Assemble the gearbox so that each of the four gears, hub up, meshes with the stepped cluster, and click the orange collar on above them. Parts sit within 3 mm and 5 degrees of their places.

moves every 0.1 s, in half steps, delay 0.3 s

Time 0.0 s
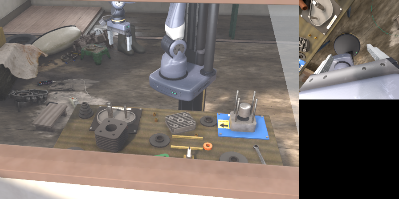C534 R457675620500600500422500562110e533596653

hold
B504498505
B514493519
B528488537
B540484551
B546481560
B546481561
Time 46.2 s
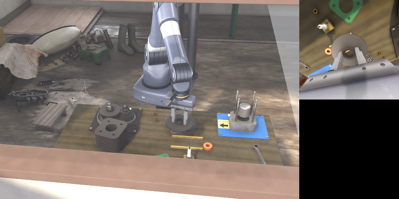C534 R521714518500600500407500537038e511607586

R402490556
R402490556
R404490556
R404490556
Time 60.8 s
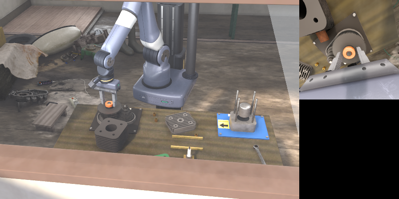C534 R445720561500600500408500538049e484601606

R503452507
R506436515
R510430528
R516430541
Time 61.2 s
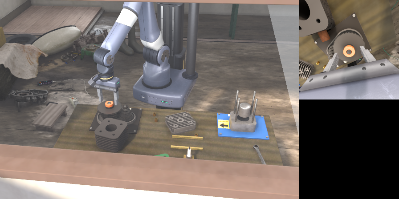C534 R445716561500600500408500538074e485600608

R518442543
R515460537
R509476522
R503490509
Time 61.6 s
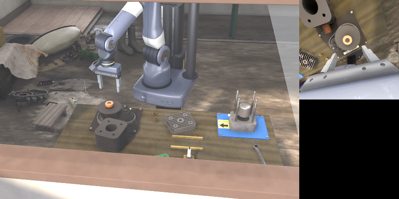C534 R448701568500600499408500538080e495597619

hold
hold
hold
hold
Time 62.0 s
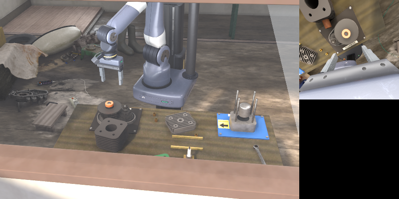C534 R449697572500600500408500538080e500596626

hold
hold
hold
hold
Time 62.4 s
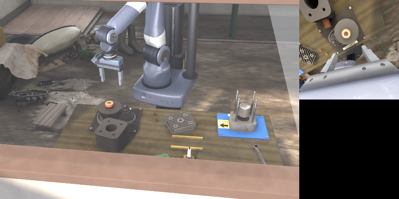C534 R449697571500600500408500538080e500596626

hold
hold
hold
hold
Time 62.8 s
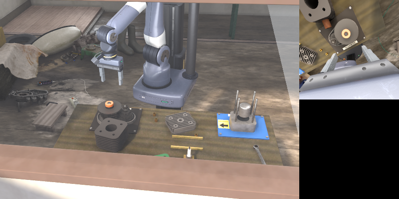C534 R449697571500600500408500538080e500596626

done
